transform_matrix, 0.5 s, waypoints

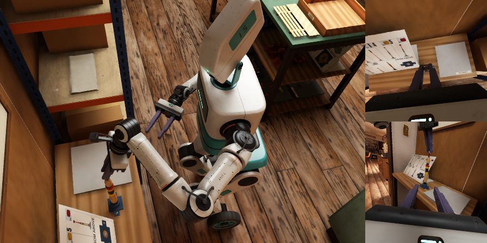R 342 6 140, 59 80 -10, 80 -60 0, 52. L 531 260 293, 38 4 -93, 10 -99 0, 18. Base. Camera 387 796 1311, -12 -58 -81, -99 14 5
right matrix: 0.057 0.802 0.595 0.342 0.077 -0.598 0.798 0.006 0.995 0.000 -0.096 0.140; gripper: 0.052
left matrix: 0.920 0.100 0.378 0.531 0.094 -0.995 0.035 0.260 0.379 0.003 -0.925 0.293; gripper: 0.018
base: 0.000 0.000 0.000

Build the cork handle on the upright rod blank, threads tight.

left matrix: 0.923 0.101 0.371 0.531 0.094 -0.995 0.037 0.260 0.372 0.001 -0.928 0.262; gripper: 0.052
